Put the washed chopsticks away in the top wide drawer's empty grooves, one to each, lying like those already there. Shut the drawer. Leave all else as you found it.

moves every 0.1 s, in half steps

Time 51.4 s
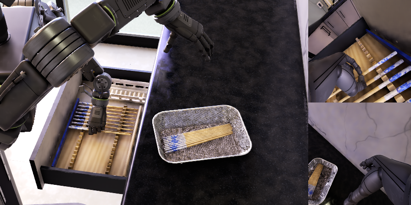C546 R522676466499600500599501488080t513490603i518589604m503590605r489590602l476588586e459627403 L446834537491599506512495599000t516469590i517455592m506462553r491465548l482465543e411735582

L498520496
L498518499
L498512499
hold
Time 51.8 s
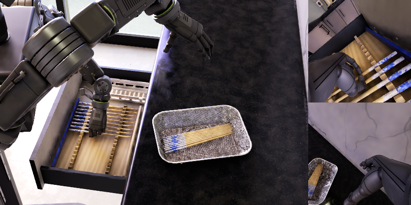C546 R522676466499600500599501488080t513490603i518589604m503590605r489590602l476588586e459627403 L446837537490599506512495599000t516469590i517455592m506462553r491465548l482465543e412738580

hold
L498500499
hold
hold
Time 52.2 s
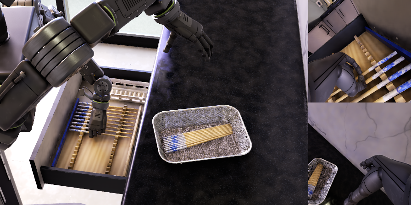C546 R522676466499600500599501488080t513490603i518589604m503590605r489590602l476588586e459627403 L446837537491599506512495599000t516469590i517455592m506462553r491465548l482465543e412738580

hold
Lt501497499i500503498
L498502499t500499500i500501500
L498500499t500501500i500499500
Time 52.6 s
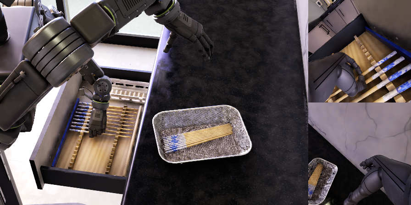C546 R522676466499600500599501488080t513490603i518589604m503590605r489590602l476588586e459627403 L446837537491599506512495599000t516469590i516455592m506462553r491465548l482465543e412738580

L498496499t500502500i500498500
L499482502t500503500i500497500
L500464503t500503500i500497500
L510444497501498498500t499503500i499494500m500501504r500502502l500500501
